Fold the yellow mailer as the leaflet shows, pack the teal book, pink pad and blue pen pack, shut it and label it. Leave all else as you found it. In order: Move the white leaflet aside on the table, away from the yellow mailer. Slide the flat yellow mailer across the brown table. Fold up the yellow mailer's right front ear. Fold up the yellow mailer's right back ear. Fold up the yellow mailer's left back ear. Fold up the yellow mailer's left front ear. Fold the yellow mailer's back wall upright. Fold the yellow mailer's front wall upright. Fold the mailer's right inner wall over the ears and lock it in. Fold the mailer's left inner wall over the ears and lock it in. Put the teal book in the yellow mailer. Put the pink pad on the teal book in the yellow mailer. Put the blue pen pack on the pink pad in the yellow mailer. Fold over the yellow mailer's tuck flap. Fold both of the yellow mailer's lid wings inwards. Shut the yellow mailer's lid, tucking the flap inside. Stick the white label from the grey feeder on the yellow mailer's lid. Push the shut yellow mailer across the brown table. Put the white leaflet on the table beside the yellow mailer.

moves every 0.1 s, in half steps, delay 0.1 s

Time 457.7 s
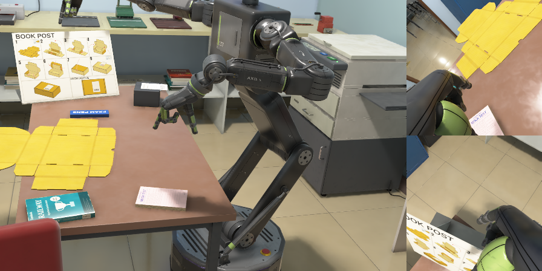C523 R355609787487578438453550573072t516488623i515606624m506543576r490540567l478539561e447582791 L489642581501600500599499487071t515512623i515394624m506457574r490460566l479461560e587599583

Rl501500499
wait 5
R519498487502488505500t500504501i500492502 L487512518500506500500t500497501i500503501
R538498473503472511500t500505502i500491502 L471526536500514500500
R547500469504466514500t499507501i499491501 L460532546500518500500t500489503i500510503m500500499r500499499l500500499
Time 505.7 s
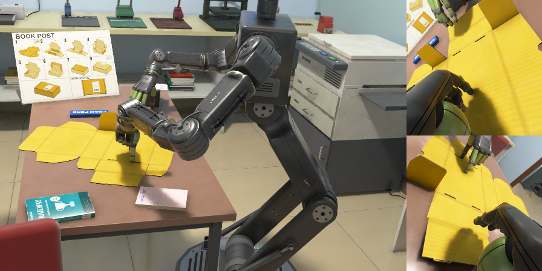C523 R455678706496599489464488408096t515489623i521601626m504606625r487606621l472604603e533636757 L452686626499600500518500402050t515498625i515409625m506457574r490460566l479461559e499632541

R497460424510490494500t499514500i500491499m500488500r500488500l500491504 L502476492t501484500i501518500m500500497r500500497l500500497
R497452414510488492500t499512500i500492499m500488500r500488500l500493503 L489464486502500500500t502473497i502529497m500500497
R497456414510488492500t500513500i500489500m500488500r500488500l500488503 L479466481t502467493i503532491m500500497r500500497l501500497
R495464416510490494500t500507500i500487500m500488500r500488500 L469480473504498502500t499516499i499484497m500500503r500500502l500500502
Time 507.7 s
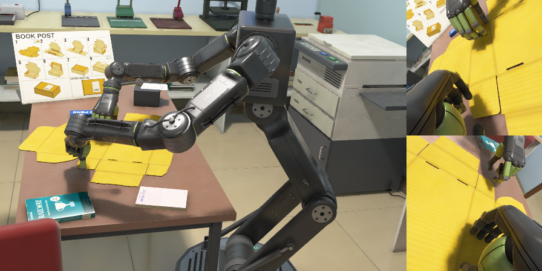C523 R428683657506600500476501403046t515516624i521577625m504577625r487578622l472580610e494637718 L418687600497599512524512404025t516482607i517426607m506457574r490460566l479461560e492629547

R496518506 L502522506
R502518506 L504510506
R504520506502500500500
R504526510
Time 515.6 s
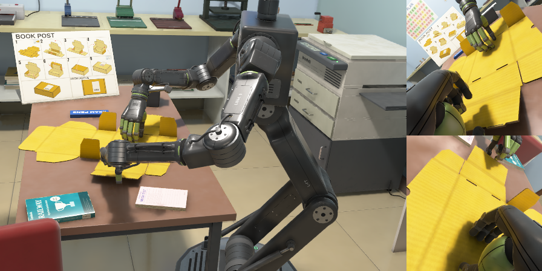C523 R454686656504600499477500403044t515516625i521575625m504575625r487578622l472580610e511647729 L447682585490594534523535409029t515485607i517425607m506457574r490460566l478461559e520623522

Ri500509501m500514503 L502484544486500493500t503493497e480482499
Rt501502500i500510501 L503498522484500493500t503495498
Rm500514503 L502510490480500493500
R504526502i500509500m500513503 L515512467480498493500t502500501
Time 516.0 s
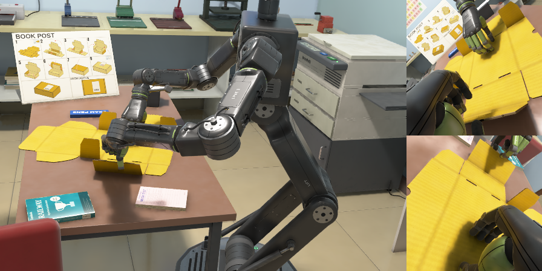C523 R454686657504600499477499403044t515517624i521576626m504577625r487578622l472580610e511647730 L448676590494597523523524406021t517477604i517425607m506457574r490460566l478461559e516619521

R508504502 L545506466486498497500t500501501
R524486501 L573502485492500498500t498504502
R556480498t500499500i500498500 L587506518
R582484497i500494500m500499500 L584512545
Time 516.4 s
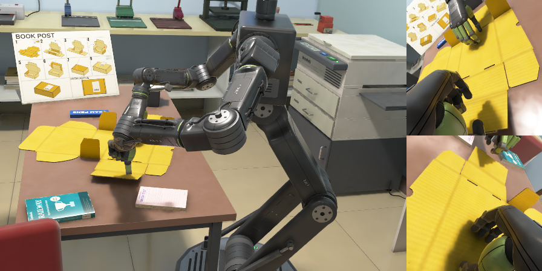C523 R456685657505600500477501403053t515518625i521585626m504586627r487578622l472580610e511647731 L456679584497599512524512404022t518479605i517425607m506457574r490460566l478461559e522612517

R598494498500502500500t500499500i500493500m500490498 L575520561
R586506499m500489498 L554528560
R550522500 L530540541
R518532499m500497499 L509546522
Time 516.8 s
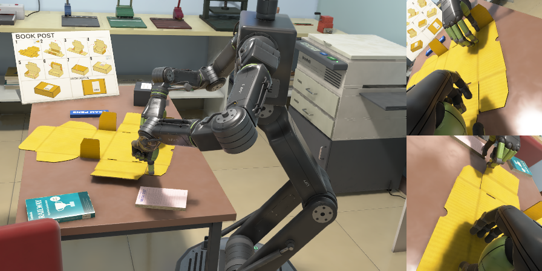C523 R475684656505600500476501403046t515517625i521578626m504579626r487578622l472580610e523650737 L472684596497599512524512404025t517481606i517425607m506457574r490460566l478461559e525614516

R504532500 L500540512
R504532504 L500528508
R504534506i500502500
Rm500503501
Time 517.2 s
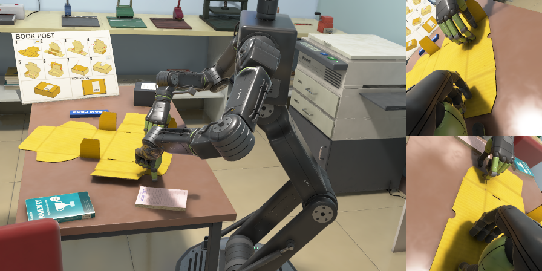C523 R476686655504600499476500403044t515516624i521575625m504575624r487578622l472580610e524650737 L473691598497599512524512404025t517481606i517425607m506457574r490460566l478461559e525618518

Rt500501500i500503500
Rm501504502 Lt500501500
Rm501505502 L498504504500498500500
Ri500504501 L498506510496492502500t500501501
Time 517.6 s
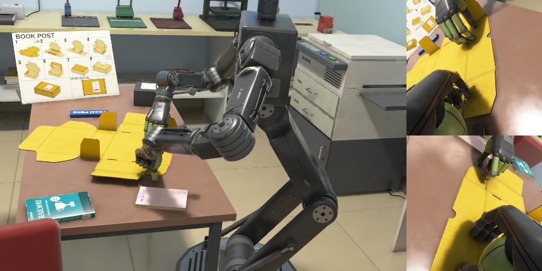C523 R476686655504600499476500403044t515516624i521576625m504575624r487578622l472580610e524650737 L473691598497599511524512404025t516481606i517425607m506457574r490460566l478461559e525618518

Rt499501501 L499504518494490504500e494502502
Rm500506503 L497504524494488506500e494506504
L497502522502490508500e500504502
Ri500504501m500507503 L501498516516494507500
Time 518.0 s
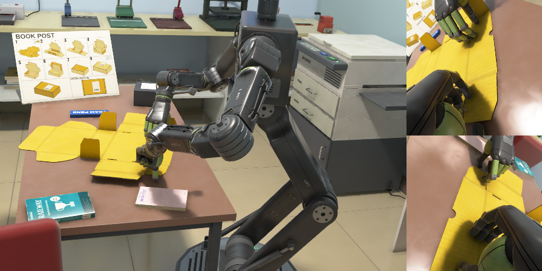C523 R476686655504600499476500403044t515516624i521576625m504575624r487578622l472580610e524650737 L472691601492599507531509405026t516482607i517425607m506457574r490460566l478461559e524618518

Ri500505501 L502494512528500509500
Rt499501500 L500490508532500511500e526496491
Rm501509503 L498488508532500511500t504498499e536510495
Ri500506501 L498482510530500511500t504497499e544522500
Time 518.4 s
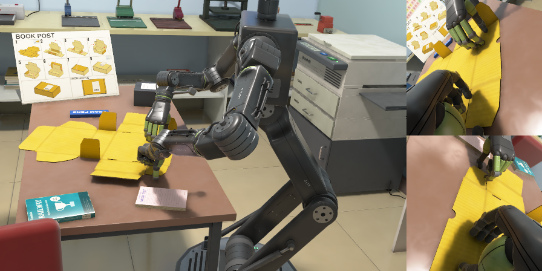C523 R476686655504600499476500403044t515516625i521575625m504575624r487578622l472580610e524650737 L473689602486597522530525408028t514484608i517425607m506457574r490460566l478461559e527616516

Ri500507501m501510503 L498474512530498509500t504496498e544526504
Rt498502500 L501468516522498507500t504495498e530514501
L501466524512500504500t504494497
Ri500508501m500511503 L501464534502500498500t504493497
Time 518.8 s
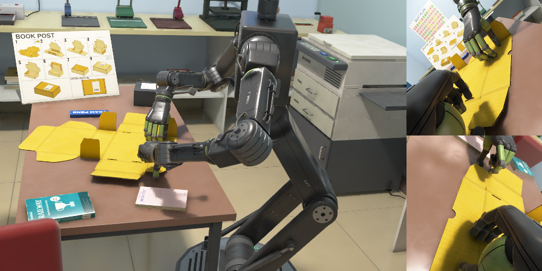C523 R476686655504600499476500403044t515516624i521575625m504575624r487578622l472580610e524650737 L472685602479590539529544415029t515485608i517425607m506457574r490460566l478461559e535619516

L502464544496500496500
Rm500512503 L502472550494500494500t505494498
Ri500509501m501512504 L502480554492498494500t504496499
Rm501513504 L502490554494496494500t502500501i500502500
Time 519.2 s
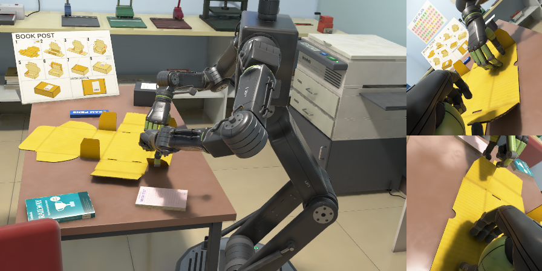C523 R476686655503600499475500403044t515516624i521576625m504575625r487578622l472580610e524650737 L473676606481591536529540413023t516479605i517425607m506457574r490460566l478461559e529612514

R502534504504498496500 L502498552496494496500t500500502i500505499m500500498r500499498l500499499
L502506544494492496500t500502503i500502500m500500501r500499500l501500500
L500512544494488496500t500501503i500502500m500500501
L498518546494484496500t501499502i501505499m500500498r500500499l500500499
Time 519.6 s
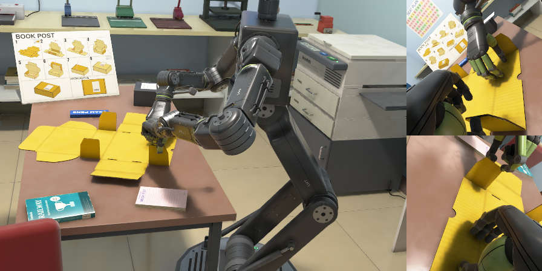C523 R476686656503600498476499403044t516518624i521578626m504577625r487578622l472580610e524650737 L474672616482594530533534412014t517472603i517429607m506457573r490460565l479461559e524614517

Rt497499501m500512504 L498516548496482500500t501490497i502510496r500500497l500500497
Ri500507501 L500524544498480502500t501484495i502514494m500500497
Rt497499500m500513503 L500536538500476500500t501491498i501506498m500500497r500500497l501499497
Ri501504500m500513503 L497542530498476500500t501495500i500503501m500500497r499500497
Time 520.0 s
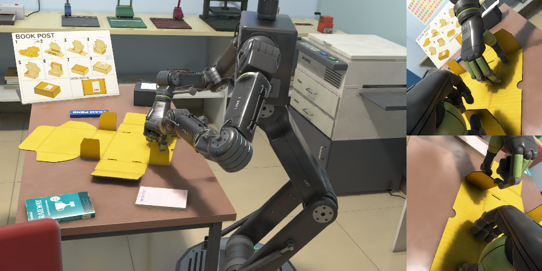C523 R476686656503600499476499403046t516518625i521580626m504576625r487578622l472580610e524650737 L474677625480595524544531416004t517467603i519439603m506457571r491459563l479461557e526631525

Ri501503500m500514503 L497544524496478498500t501498501i500502502m500500497l500499498
Rt497499500 L497546518496478498500t501496500i501505500m500500497r500499497l500499498
Ri500502500 L498534510496484498500t499509504i499496503m500500503r500500503l500501503
Rt496498500 L498514502t499512504l500501503
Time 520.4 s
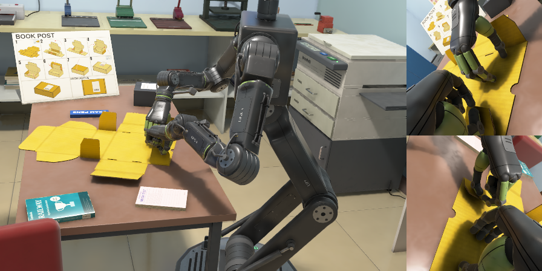C523 R476686656503600498476499403046t516517624i521580626m504576625r487578622l472580610e524650737 L474686631478596519558529424000t519460603i519443604m506457567r490459560l479460554e533645535

Ri500501500 L496488494500502500500t498514505i498493503m500500506
Rm499515503 L495466486500504500500t499511503i499496501m500500502r500500502l500500502
Ri501500500 L493450482500506500500t499508501m500500502r500500502
Ri501500500 L491446482498506498500t500507499i500496500m500500502r500500502l500500502
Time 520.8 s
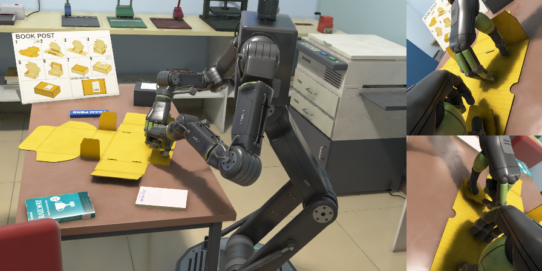C523 R476686656503600498476499403046t515517624i521580626m504576625r487578622l472580610e524650737 L474685630478596518559528425012t517474608i518436608m506457573r490460564l478461557e533645535

Ri501499500 L485444483498508498500t500502499
Rm500516503 L479442481496510496500t500499499i499495500r500500501l501500501
Ri500498500 L475440481494512494500
Rt496498500m500517504 L471438481492514494500t500498500
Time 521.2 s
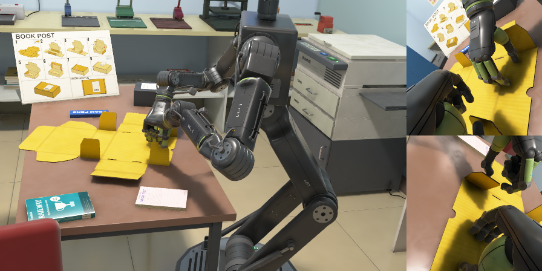C523 R476686656503600499476499403046t515517624i521580625m504576625r487578622l472580610e524650737 L472673626480596517555526421018t517478607i517432608m506457574r490460566l478461559e526637529

Ri500497500 L477456487494510496500t500499500
Rm500518504 L490482494
Ri500497500 L496498498
Ri500496500m500519504
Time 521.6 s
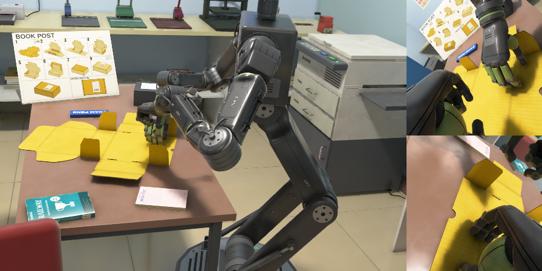C523 R476686655503600499476499403046t515516624i521579625m504575625r487578622l472580610e524650737 L468663623483598514550521416018t517477607i517430608m506457575r490460566l479461559e519630527

hold
Ri500495500m500520504
hold
Lt500502504i500496506m500500504r500500501
Ri500495499m500521503 Lt501511513i500486515m499497520r500502512l501502505
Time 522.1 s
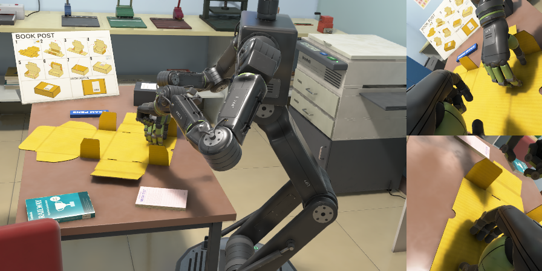C523 R476686655503600498475499403046t515516624i521579626m504576625r487578622l472580610e524650737 L468664623483598514550521416018t517477607i517430608m506457575r490460566l479461559e519630526

Ri500494499 Lt502524517i501473516m498476542r499492537l501500525
Rt496499501 Lt498531511i503471508m498445543r497461553l497477545
Ri500500501m500521504 Lt498523503i505482501m499448527r498436540l490443539
Ri500503501 Lt497511499i504493499m500464508r499451517l492438515
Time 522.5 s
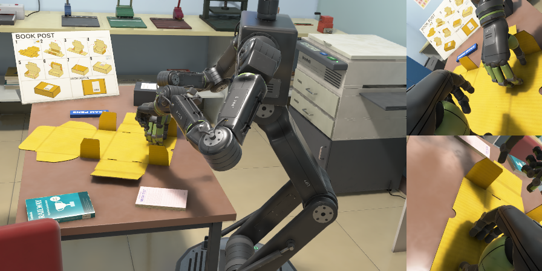C523 R476686656503600499475500403043t515517624i521573625m504577625r487578622l472580610e524650737 L468664623483598515550521416068t518500625i517401625m504433618r489451606l479460588e519630526

Lt499504499m500483500r500475500l496462497
Rt496497500i500504500 Lr500488498l501485494
R502530504i500504500 L498500500500502500500t500495501i500505501m500505499r500501498l501507503
R502510502t496496500i500504500 L500502498498506500500t500489501i500512501m500511500r500509499l501509504
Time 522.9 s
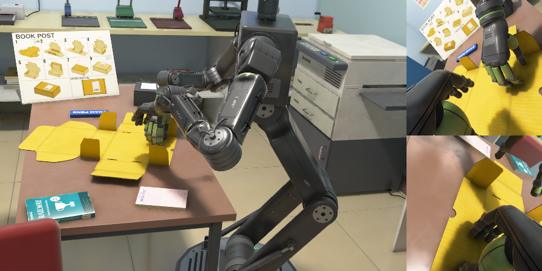C523 R476686656503600499476500403043t515518625i521575625m504577625r487578622l472580610e524650737 L468664623483598515550521416096t515512623i521394624m504394626r488398623l471399604e519630526

R498490502t496493500i500505500m500522503r500502500l500502500 L502502496496510502500t500485501i500512501m500512500
R488482496t500496500i500503500m500521502 L504500494494510504500t500488500i500509499m500512500r500512500l500509502
R478484493t503497500i500504500m500509499r500504500l500505500 L506500494494512506500t500489500i500508499m500512500r500512500l500515501
R472488491i500502500m500491499 L508500494494512506500t500488500i500510500m500512500r500512500l500514500
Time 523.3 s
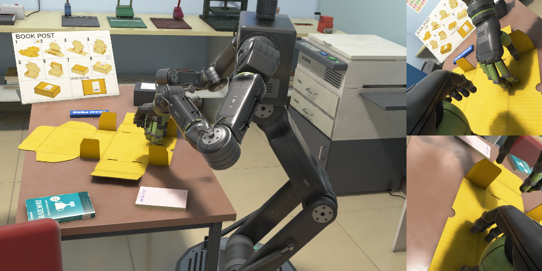C523 R475684656505600500476501403062t512512625i521580625m504598628r487580622l472581610e522650737 L469664622483598513545520413073t515497625i521409626m504408625r488409622l472410609e519628525

R468494491500498500500i500503500m500508497r500508500l500507499 L510500496494512506500t500488500i500512500m500512500r500512500l500511500
R468496491t501508499i500497500m500507498 L510498498496512506500t500490500i500512500m500512500r500512500
R466498491500498500500t501494499i500505500m500492498l500504499 L508500496496512504500t500491500i500512500m500512500r500512500l500506500
R468498491 L508500496494512504500t500491500i500511500m500505500r500505500
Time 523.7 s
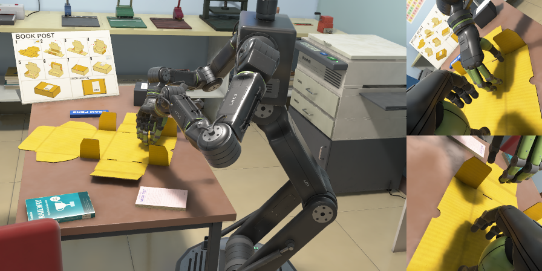C523 R468682654505600500477502403065t515513625i521582625m504603626r487587622l472589609e516649733 L470664621479597511536518408044t515483625i521423626m504424625r488425622l472426609e519626524

R468498489t500489500i500509500m500491500r500503500l501501500 L510500496494512506500t500497500i500506500m500505500r500503500l500503500
R468498491500498500500t500494500i500505500r500503500 L510500496494512506500t500496500i500503500
R468496491t500495500i500505500m500503500r500504500l500502499 L510500496494512504500t500496499i500503499
R468496491t500496500m500504500r500504500l499504498 L508500496494512504500t501487497i500507498m500503499
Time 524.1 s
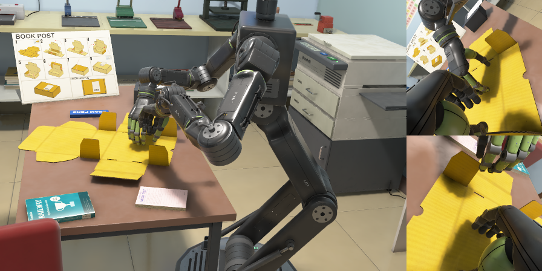C523 R460682652506600501478502402071t515504624i521590625m504590626r487590622l473591609e511647729 L471665619476597509527516405029t515476625i521432626m504432625r488432622l472430609e519624523

R468498491t500495500i500504500m500505500r500505500l499506498 L508500496494512506500t500499500i499500500m500501500
R468498491500498502500t500496500i500504500m500504500r500504500l500503499 L510500496494512506500i500498501
R468498491t500496500i500505500m500504500r500504500l501503499 L510498496494510504500m500499500
R474502495t500497500i500503500l500503499 L508498496494510504500
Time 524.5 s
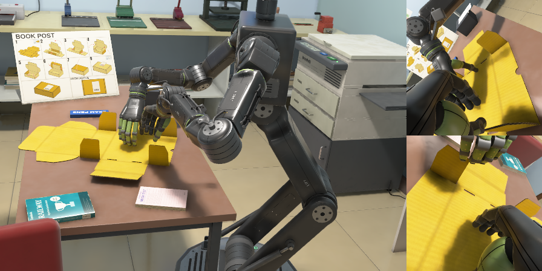C523 R453682649506600501479502402082t515499624i521595626m504595626r487596622l472596607e506646724 L473665618473596508518513402022t515471624i521434625m504434625r488432622l472431609e519622522

R482510497 L508500496496512506500
R490520498 L508500496496512506500
R498524500 L510500496494512504500
R502528502 L510500498494512504500
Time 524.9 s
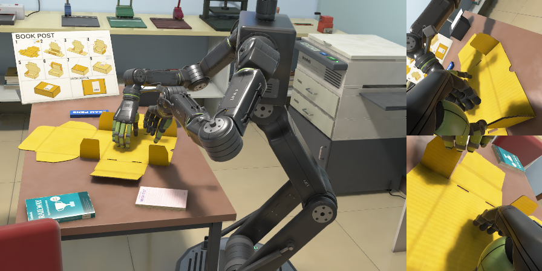C523 R448685648506600501479502402087t515496624i521598626m504598626r487598622l472598606e503645721 L474665617470595507509510401024t515473624i521434626m504433625r488432622l472431609e519620521

R502534504 L508500498494512506500
R504534506m499503501 L506500496494512506500
R504530508506500496500 L504502494494512504500
Rm499505503 L504502494494512504500
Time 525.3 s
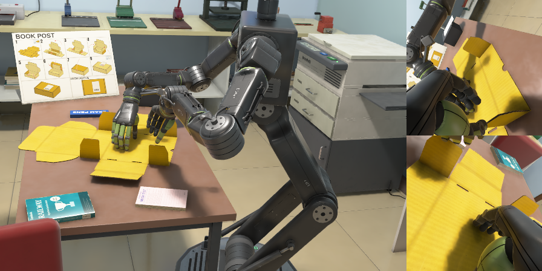C523 R448686647503600498480499402086t515495624i521598626m505595623r487598622l472598606e504646721 L476665616466594505500506400024t515473624i521434626m504433625r488432622l472431609e519618520

Rm499506503 L504502496494512504500
Rt500501501m499507503 L506500498494512504500
Rm498508503 L504500496494510504500
Rm498509503
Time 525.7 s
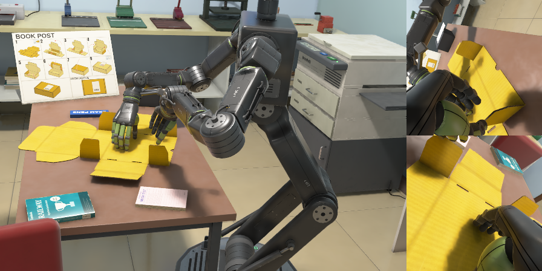C523 R448686647503600498480498402086t515495624i521598626m505594624r487598622l472598606e504646721 L477665614464593505490501400024t515473624i521434626m504433625r488432622l472431609e519617519

Rt500501500m498510503 L498500500500502500500
R504532508m498511502
Rm498511502
Rm498512502
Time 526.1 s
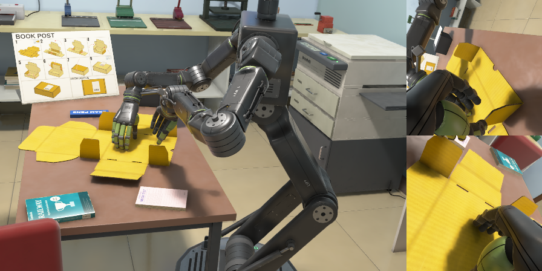C523 R448686647502600497480498402085t515496625i521598626m505595625r487598622l472598606e505646721 L478665614463593505488500401024t515473624i521434626m504433625r488432622l472431609e519616519

hold
Rm497513501 L496502500
L492502500
Rm497514501
Rt500499500
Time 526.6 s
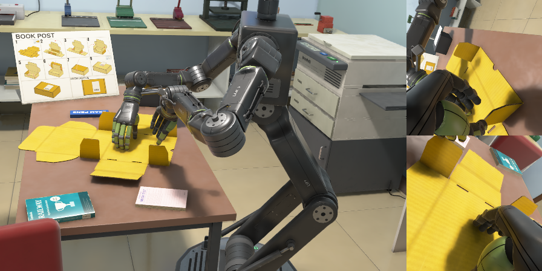C523 R448686648502600497480497402085t515497625i521598626m504595625r487598622l472598606e505646721 L477666614463593505488500401024t515473624i521434626m504433625r488432622l472431609e519616519

Rt500499499m497515500
hold
Rm497516500 L498504500t500498500i500502500r500502500l500502500
Rt500498500m497516500 L496516498t500493499i500504499m500501500
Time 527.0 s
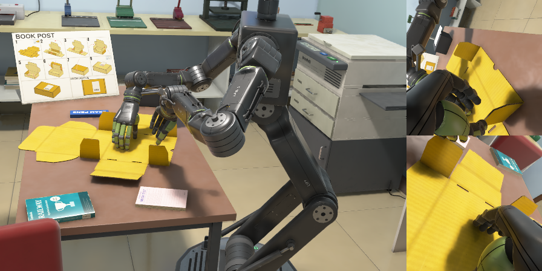C523 R448686648502600497480497402085t515497624i521598626m504596625r487598622l472598606e505646721 L477666614463593505488500401024t515473624i521434626m504433625r488432622l472431609e519616519

Rm497516500 L496528496t500499500i500501500r500504500l500503500
Rm497517500 L496532494t501489497i500506498m500503499
L496532496t500499500i500502500m500504500r500503500l500503500
Rt499498500 L496530498t500494499i500503500m500501500
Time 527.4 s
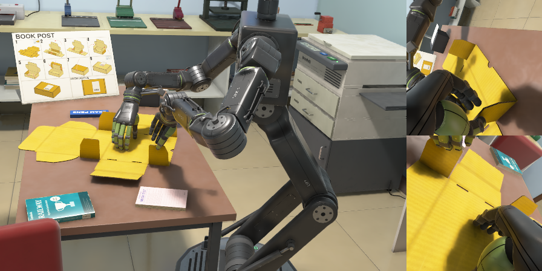C523 R448686647502600497480498402089t516496624i521598626m503603625r487598622l472598606e505646721 L477672613463593505488500401012t516465623i521439624m504436625r488437622l472434609e520618519

Rm499512499 L496526498t499505502i500498501m500500501
Rt499506501i500498500m501500500 L498516500t500501500i499500500m500501500r500503500l501503500
Rt500515501i499493501m502493500 Lt501491497i500505498m500504499r500505500l501505500
Rt500527501i499487502m502488502 L498500504t500496500i500504500m500505500
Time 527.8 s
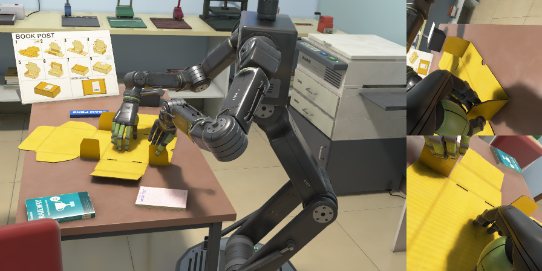C523 R448686647503600498479499402092t516495625i521597626m503608624r487598622l472598606e504646721 L477676613463593505488500401013t515467624i521439625m504437625r488439622l472437609e521619520

Rt500533500i499485502m501486502 L498498506t500500501r500505500l500505500
Rt500528500i499488501m501488502 L498498506t499502502i500501501m500504501r500505500l500505500
Rt501520500i500492500 L494496506t500499501i500504500m500505500r500505500l500505500
Rt500510500i500496500 L484492505498500498500t500497500i500504500m500505500r500505500l500504500
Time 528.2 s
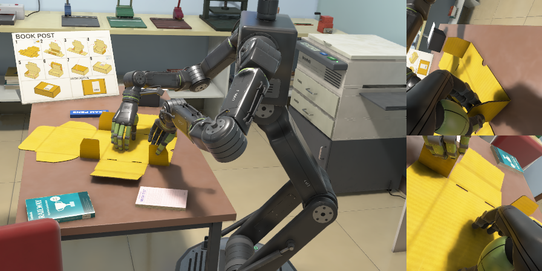C523 R447686647504600499480500402073t515508626i521591626m503603625r487598622l472598606e503646720 L477676614463593505488500401005t515463624i521444625m504443626r488446622l472444609e520620520

Rt500502500i500499500 L472490503498500494500t500495500i500504500m500505500l500503500
Rt500497500i500502500 L468490503500500492500t500498500i500504500m500504500
Rt500495500i500504500m501494501 L466490505500500494500t500490496i500504498m500502498r500502499l500502500
Rt500493500i500505500m501495501 L466492505500500494500t501478490i499510495m500504497r500504498
